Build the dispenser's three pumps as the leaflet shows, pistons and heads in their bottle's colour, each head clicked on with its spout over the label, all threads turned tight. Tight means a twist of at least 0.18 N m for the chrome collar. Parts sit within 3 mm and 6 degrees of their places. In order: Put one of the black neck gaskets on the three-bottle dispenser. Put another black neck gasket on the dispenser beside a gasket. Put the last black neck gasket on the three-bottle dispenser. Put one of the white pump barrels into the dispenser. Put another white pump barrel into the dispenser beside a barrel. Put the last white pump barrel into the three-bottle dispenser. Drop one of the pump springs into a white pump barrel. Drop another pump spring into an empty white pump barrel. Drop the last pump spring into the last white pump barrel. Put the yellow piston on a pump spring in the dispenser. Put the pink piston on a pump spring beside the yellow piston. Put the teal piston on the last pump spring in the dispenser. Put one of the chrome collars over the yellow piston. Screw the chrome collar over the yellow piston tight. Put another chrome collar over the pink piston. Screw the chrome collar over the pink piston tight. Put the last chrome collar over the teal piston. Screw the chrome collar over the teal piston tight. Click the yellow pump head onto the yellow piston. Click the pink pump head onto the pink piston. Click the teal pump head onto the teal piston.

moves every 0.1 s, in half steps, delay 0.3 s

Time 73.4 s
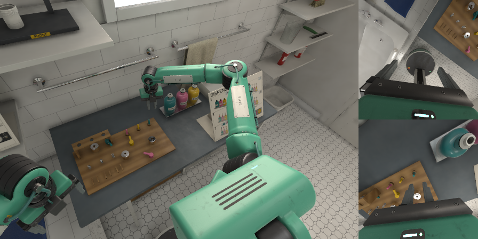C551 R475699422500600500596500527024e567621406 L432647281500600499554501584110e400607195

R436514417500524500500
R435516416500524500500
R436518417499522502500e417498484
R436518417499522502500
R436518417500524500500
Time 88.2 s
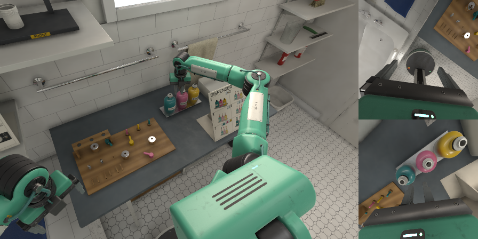C551 R511695451500600500598500518025e591628403 L432647281500600499554501584110e400607195

R422510418499490502500
R421508420500490500500
R422512418500490500500
R422512418499490502500
R424512419499490502500e421490502
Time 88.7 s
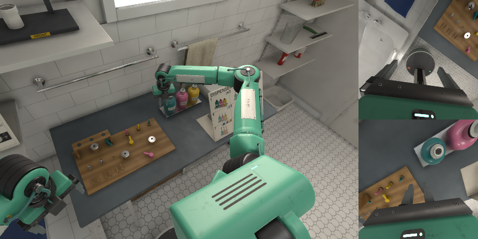C551 R490699430500600500596500527025e579625406 L432647281500600499554501584110e400608195

R421510420500490500500e414486498
R422512418500490500500e412490495
R422512418499490502500
R423512421499490502500
R423512421500490500500
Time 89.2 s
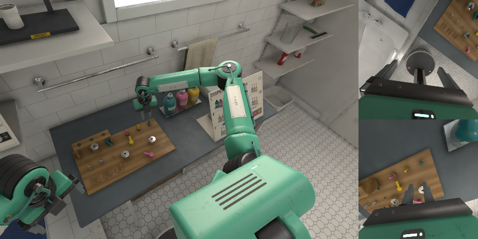C551 R469703408500600500593500536025e559622407 L432647281500600499554501584110e400607195

R423512421500490500500
R422512418500490500500e404504472
R424512419499490502500e402504466
R424510419499490502500
R423512421499490502500
